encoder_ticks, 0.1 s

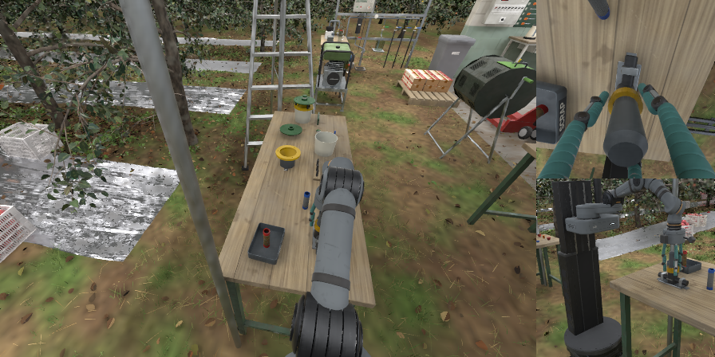R joints -46 50 63 64 -16 61 108, 650 79 73, 1 0 -100, 79 -62 1, 67. Torso joints 826. Base. Camera 23 185 849, 74 15 -65, 19 -98 0
1528,2614,2765,2780,1864,2741,3273,67,826,0,0,2048

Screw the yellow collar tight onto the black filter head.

1570,2565,2750,2816,1875,2718,2955,67,826,0,0,2048
